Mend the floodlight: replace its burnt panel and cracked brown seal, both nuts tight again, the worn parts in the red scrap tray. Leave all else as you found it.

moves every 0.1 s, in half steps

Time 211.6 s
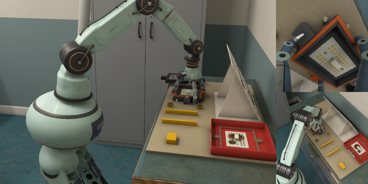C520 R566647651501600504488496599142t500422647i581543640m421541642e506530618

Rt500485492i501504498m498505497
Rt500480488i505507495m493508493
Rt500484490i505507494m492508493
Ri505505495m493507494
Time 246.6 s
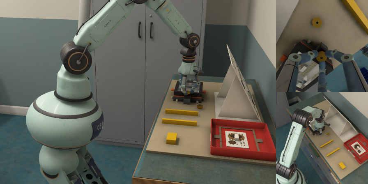C520 R559637634501600500400501509022t500480646i516509646m484510646e498517609

R500498500501606501500t500517492i481489488m520488488
R500498500501610501500t500519491i478488487m522486486
R499498499500610500500t500521490i476486485m524485484
R499498499500610500500t500521489i475485483m525484482
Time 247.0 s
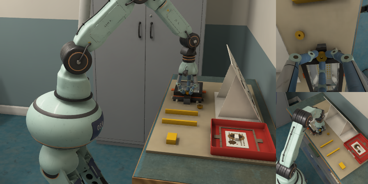C520 R559637634501600500440501580021t500481646i515509646m484510646e498517609

R499498499503610500500
R499498499503608500500
R499498499501608501500
R499498499501610501500
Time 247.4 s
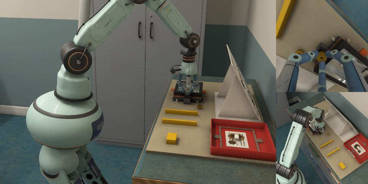C520 R559637634501600500517500599021t500481646i515509646m484510646e498517609

R499498499501610501500
R499498499501610501500
R499498499501610501500
R497498497500608500500
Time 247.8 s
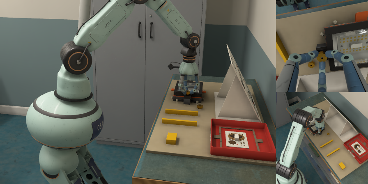C520 R560637634500600500584500555021t500481646i515509646m484510646e498518609

R496498499501610499500
R496498499503610500500
R499498499501610501500
R499498499501608501500
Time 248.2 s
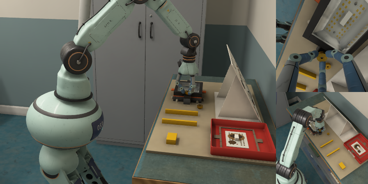C520 R560637634500600500597499476021t500481646i516509646m485510646e498518609

R497498500503610500500
R497498500501610499500
R497498500500610500500
R497498500501608501500
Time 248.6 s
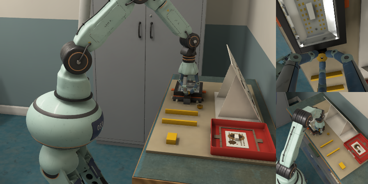C520 R559637634501600500548499412021t500481646i516509646m485510646e498517609

R497498500501608501500
R497498500501610501500
R497498500501612499500
R497498500501610499500
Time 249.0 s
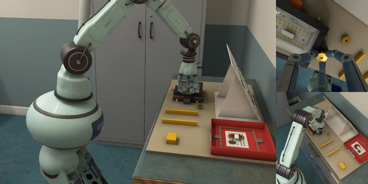C520 R559637634501600500468500405021t500481646i516509646m485510646e498517609

R497498500501608501500
R499498501501600501500t500516493i479489488m519487489
R499498501500566500500t500506498i493496497m507495497
Rt500499500i501500500m499501500
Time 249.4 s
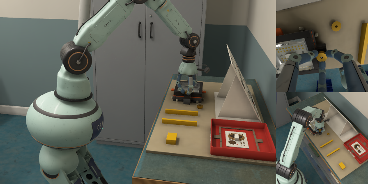C520 R559637634501600500421501439023t500480647i517509647m485510646e498517609

Rt500497500i503501500m498502500
Rt500496499i504502499m496502499
Rt500495500i505504500m494503500
Rm495502500
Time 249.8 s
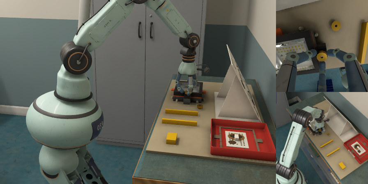C520 R559637634501600500421501439033t500475646i522512646m480513646e498517609

Rt500498500
R501500499500494500500i501501500
R501500499500456500500
R500500500500414500500
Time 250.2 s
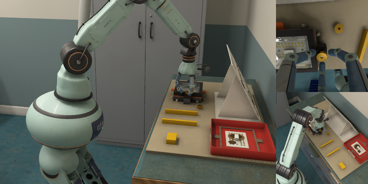C520 R559637634501600500437501422037t500474646i523513647m478514646e498517609

R500500500500394500500m499500500
R500500500499392499500
R500500500499392499500
R500500500497390500500
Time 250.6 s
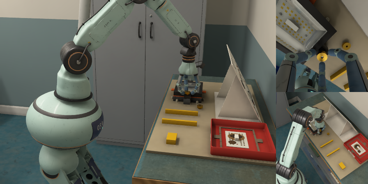C520 R559637634501600500513500401037t500474646i523514647m477513646e498517609

R500500500497390500500
R500500500500388500500
R500500500500390500500
R500500500499390499500
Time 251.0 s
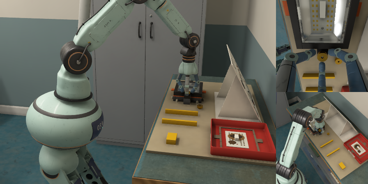C520 R559637634501600500582499443037t500474646i523514647m477513646e498517609

R500500500497390500500
R500498500499390501500
R500500500500390500500
R500500500499392499500
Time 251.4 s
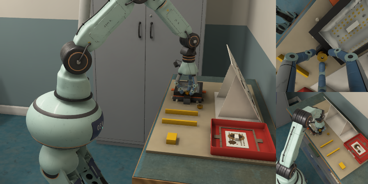C520 R559637634501600500598499521037t500474646i523514647m477513646e498517609

R500500500497392500500
R500500500497390500500
R500500500500390500500
R500500500500390500500
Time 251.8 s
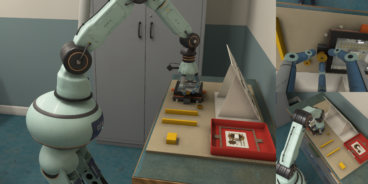C520 R559637634501600500551499586037t500474646i523514647m477513646e498517609

R500500500499390499500
R500500500497390500500
R500498500497392500500
R500500500499390499500
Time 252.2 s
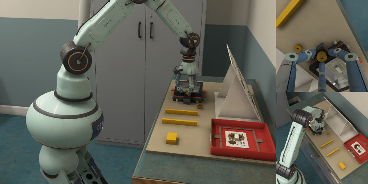C520 R559637634501600500472500596037t500474646i523514647m477513646e498517609

R500500500499390499500
R500500500497390500500
R500500500499392501500
R500500500500392500500t500504500i496497500m503498500
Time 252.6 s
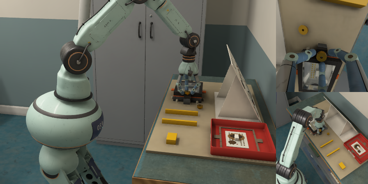C520 R559637634500600500410500544037t500474646i523513647m477513646e498517609

R500500500499390499500
R500500500499398499500t500504500i496498500m503498500
R500500500500436500500t500504500i496498500m503498500
R500500500500478500500t500504500i496498500m503498500
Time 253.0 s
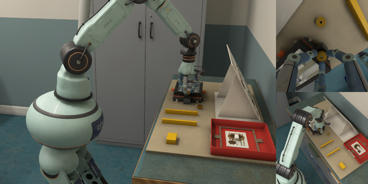C520 R559637634501600500401501487027t500479647i518510647m481511646e498517609

Rt500499500i496498500m503498500
Ri499500500m504498500
R500500500500508500500
R500500500500546500500t500509497i490494495m508495496
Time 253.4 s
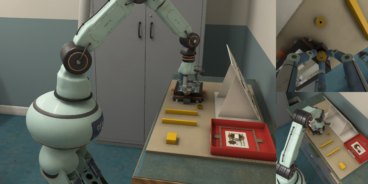C520 R559637634501600500400501493026t500477646i518510647m483510647e497517609

R500500500501586501500t500517493i480489489m517490490
R500500500501606501500t500517492i479488487m519488488
R500500500500608500500t500518491i477488486m520487487
R500500500500610500500t500520490i476487484m522484484
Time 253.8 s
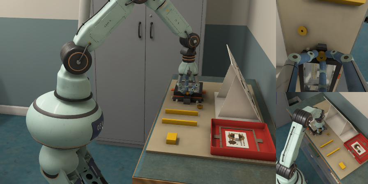C520 R559637634501600500424501565021t500480646i515509646m485511646e498517609

R500500500503610500500t500520490i475486484m523483484
R501498499503612500500
R501498499501608501500m522483484
R501500499501610501500
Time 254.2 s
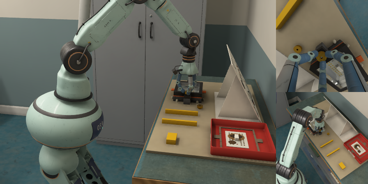C520 R559637634501600500496500600021t500480646i515509646m485511646e498517609

R500500497500608500500
R500498497500610500500
R499498499501610501500
R497500497503610500500
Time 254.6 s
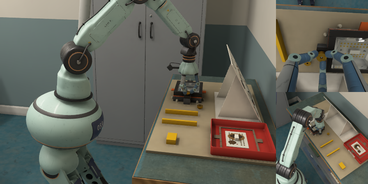C520 R559637635501600500571500570021t500481646i515509646m485511646e498517609

R497500497503610500500t500520490i475486483m522481483
R497498497501608501500
R497498497501610501500
R497500497500612500500
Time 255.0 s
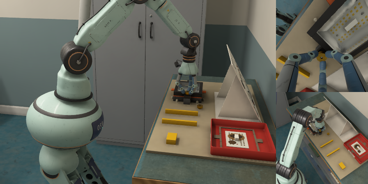C520 R560637634501600500600499496021t500481646i515510646m485511646e498517609

R497500497500610500500
R496498499501608501500
R496498499503610500500
R496500499503610500500m521480484
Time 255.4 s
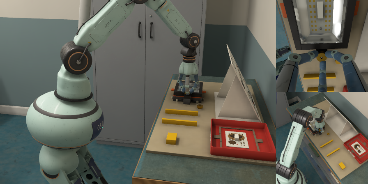C520 R560637634501600500565500424021t500481646i515510646m485511646e498517609

R496500499501610501500
R497498500501608501500
R497498500500610500500
R496500501500610500500
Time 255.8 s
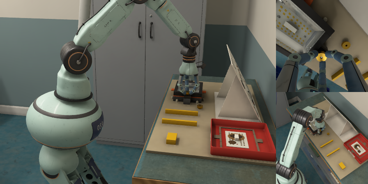C520 R560637634501600500489500401021t500480646i515509646m485511646e498517609

R496500501501608501500
R499498501501610501500
R499500501501602501500t500516493i481489489m517487489
R497500503500564500500t500505498i493496497m506495497
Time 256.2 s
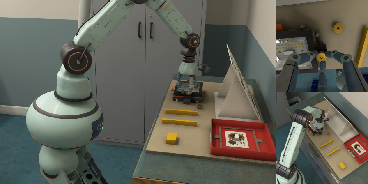C520 R559637634500600500424501435021t500480646i515509646m485511646e498518609

R499498501500524500500t500499500i501501500m499500500
R499500501500504500500t500497500i502502500m497501500
Rt500496500i503503500m496502500
Rt500495500i506504500m494502500
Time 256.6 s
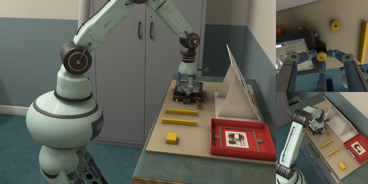C520 R559637634501600500421501439029t500476646i518511647m482513646e498517609

hold
Rt500499500i504501500m497500501
R500500500500492500500
R500500500500454500500m499500500
